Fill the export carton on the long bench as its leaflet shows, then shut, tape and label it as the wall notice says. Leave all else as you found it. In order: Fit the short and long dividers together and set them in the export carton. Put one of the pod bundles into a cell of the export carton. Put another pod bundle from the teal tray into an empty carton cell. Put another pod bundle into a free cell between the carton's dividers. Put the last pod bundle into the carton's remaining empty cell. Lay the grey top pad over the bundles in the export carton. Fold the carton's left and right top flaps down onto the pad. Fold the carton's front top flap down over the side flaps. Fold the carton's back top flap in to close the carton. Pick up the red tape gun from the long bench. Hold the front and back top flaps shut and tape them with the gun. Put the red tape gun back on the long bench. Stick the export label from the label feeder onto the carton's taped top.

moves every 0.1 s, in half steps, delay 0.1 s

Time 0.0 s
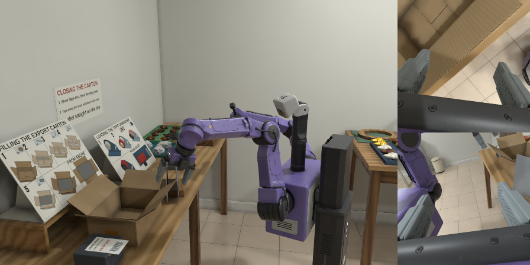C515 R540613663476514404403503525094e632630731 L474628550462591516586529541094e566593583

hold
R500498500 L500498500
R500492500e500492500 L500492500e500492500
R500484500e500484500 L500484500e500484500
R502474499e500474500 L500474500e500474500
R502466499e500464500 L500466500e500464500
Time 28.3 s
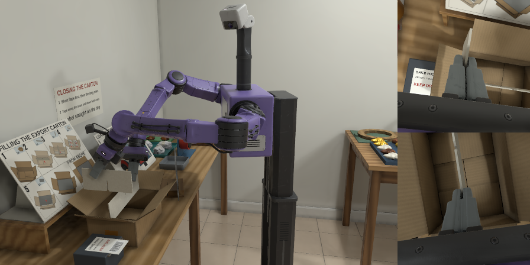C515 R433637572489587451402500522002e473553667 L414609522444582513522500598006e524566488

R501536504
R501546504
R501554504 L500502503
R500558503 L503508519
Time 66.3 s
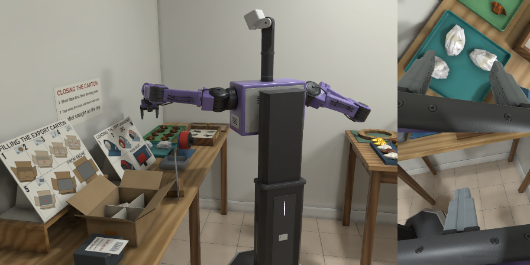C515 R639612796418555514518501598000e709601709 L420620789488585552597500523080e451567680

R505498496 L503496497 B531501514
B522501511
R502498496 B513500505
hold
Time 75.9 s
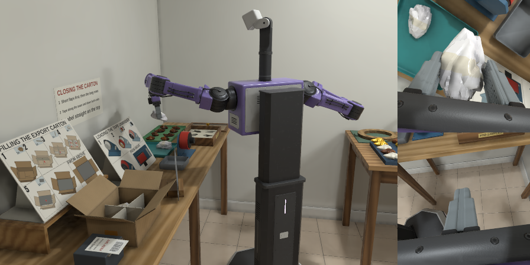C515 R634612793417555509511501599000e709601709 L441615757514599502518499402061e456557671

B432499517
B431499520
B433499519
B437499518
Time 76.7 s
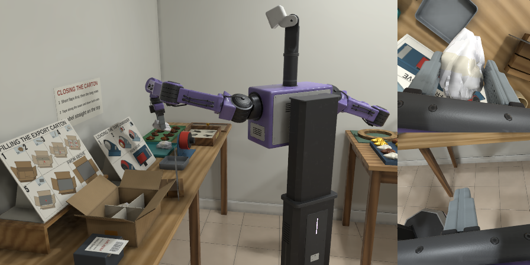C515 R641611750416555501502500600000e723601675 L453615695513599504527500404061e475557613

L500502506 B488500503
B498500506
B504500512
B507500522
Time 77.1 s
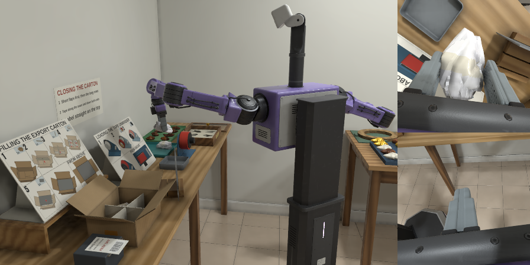C515 R641612746416555500500500600000e724601675 L454615690513599504528500404061e476557609

B509500532
R497498497 L499500496 B511500542
L497500497 B514500550
B516501558
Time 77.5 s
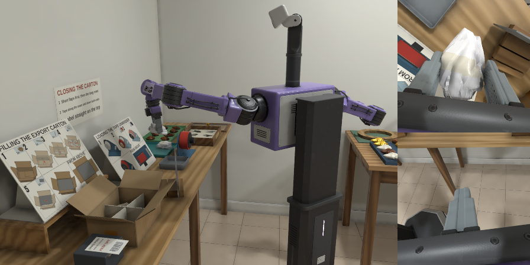C515 R624612753417554491489500599000e715601690 L445615676513599506539500408061e476557598

L497502500 B519501566
R496500501 B520501572
L499500496 B522501576
B523502582
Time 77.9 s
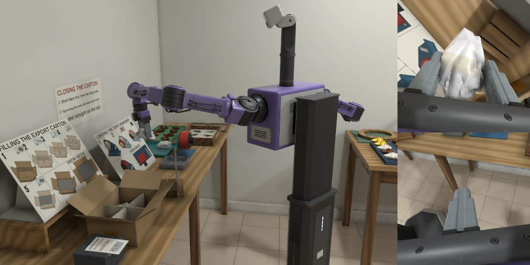C515 R597612760419555477473501596000e695601716 L434615653512599507554500416061e478557579

B524502586
B524502588
B525502587
B525502588
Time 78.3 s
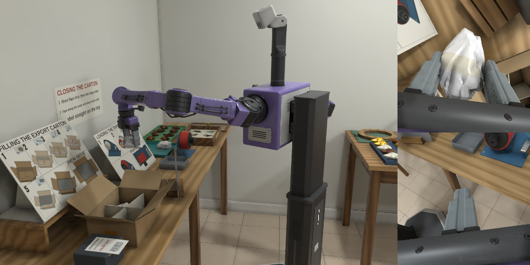C515 R559612761427555458450501587000e663601742 L425615618510599510572500431061e487557557

B524502586
B523502584
B523502579
B522502574
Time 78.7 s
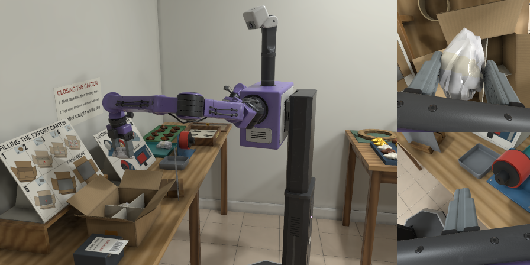C515 R521612753440555442431501572000e627601760 L425615582507599512587500450061e499557537

B520502568
B517501561
B515501553
R504498502 L501498502 B513501545
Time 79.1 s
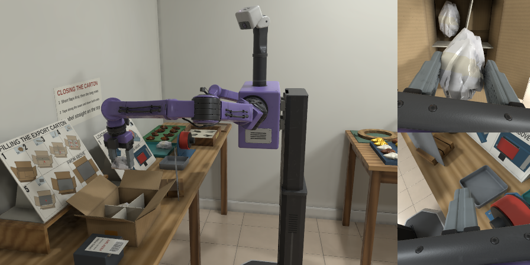C515 R491612738453555431418501557000e598601767 L432615552504599513595500469061e512557525

B510501537
B507501527
B505501516
R505500503 L501498504 B503501507
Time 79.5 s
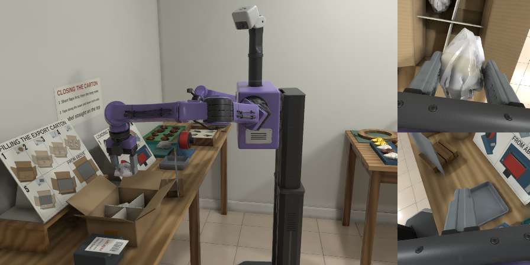C515 R479612731459555427413501550000e584601768 L437615540503599514597500477061e518557521

hold
hold
hold
hold
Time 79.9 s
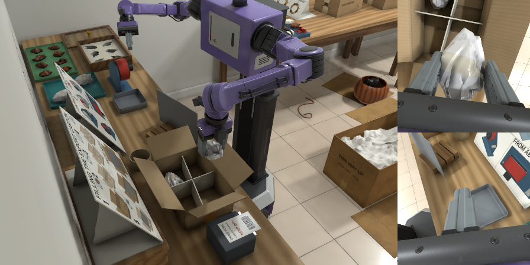C538 R421690644515555418402501482000e477679739 L510693471494599512589500545061e585635507

R500500498
hold
hold
hold
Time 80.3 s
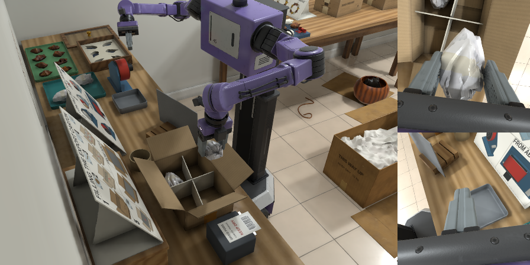C538 R421690644515555418402501482000e477679739 L510693470494599512589500545061e585635507

R482506498506508498508 L502518500 B500500500
R458516496512516494521 L504540500
R424528492520530490500 L506572500500498500500
R398538488526542488517 L506592500
R374546486530554486500 L506604500
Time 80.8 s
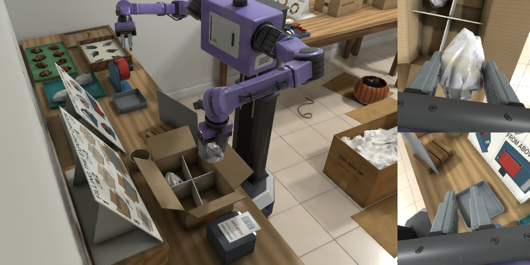C538 R413692643509560420400505492035e471675738 L511700471494599512589500545061e586638507

R360552486532562486516 L506606500
R352554488532566488500 L506602500
R350554488530568488512 L504596500
R348552490528570492500 L502584500
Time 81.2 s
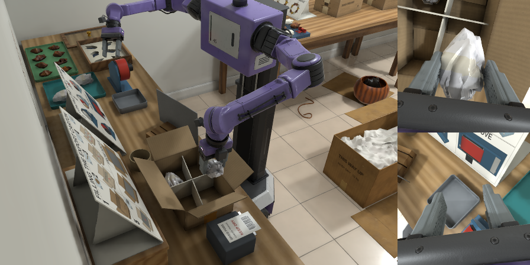C538 R392701641491573432404512525066e457660733 L512717471494599512589500546061e585643506

R348552490526572494511 L500568500
R348552492524574496500 L500544500
R348550490522574498503 L500522500
R350550490518574502500
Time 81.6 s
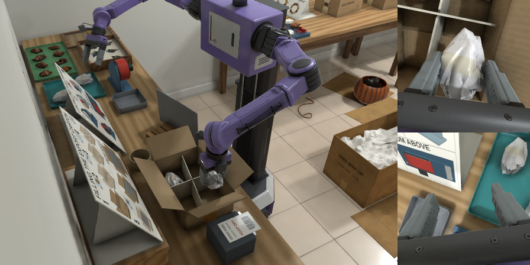C538 R365710639469583454425509566080e442639717 L512728471494599512589500546061e583645505

R356550488516572504500
R378564486512562506500
R402576486508548506500
R438584490504530506500
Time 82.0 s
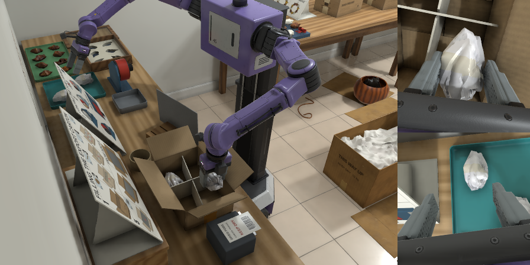C538 R345718638456586472450502586080e432638694 L512728471493599512589500546061e583645505

R464580494
R486558498
hold
hold
